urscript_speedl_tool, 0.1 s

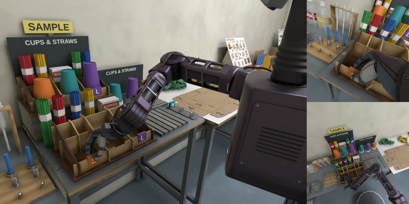R -173 411 513, -30 91 -29, -71 -1 70, 18, tips 12 23 105, 21 54 106, 6 54 105, -8 36 47, -19 35 43. Base. Camera 452, 2 39 92, 100 -5 0

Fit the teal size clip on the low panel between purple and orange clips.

speedl(in_tool([-0.011, 0.011, -0.134, 0.00, 0.00, 0.00]), a=5)
rq_move(162)
set_thumb([0.000, 0.000, 0.000])
set_index([0.000, 0.000, 0.000])
set_middle([0.000, 0.000, 0.000])
set_ring([0.000, 0.010, 0.022])
set_little([-0.011, 0.010, -0.008])
set_base([0.000, 0.000, 0.00])
